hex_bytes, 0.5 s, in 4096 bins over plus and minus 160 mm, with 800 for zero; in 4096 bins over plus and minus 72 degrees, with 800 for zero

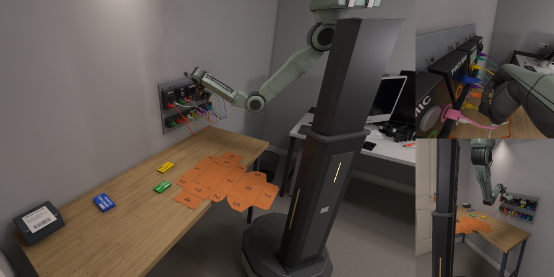R -59 390 1325, -34 89 30, 67 0 74, 0, tips 23 49 128, 26 62 131, 8 54 76, -14 51 68. Base. Camera 689, 0 45 89, 100 0 0

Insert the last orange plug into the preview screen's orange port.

8137FC8117FD800808FFF7EB79286F7EE86387D8008167D67FF8167D5800800800
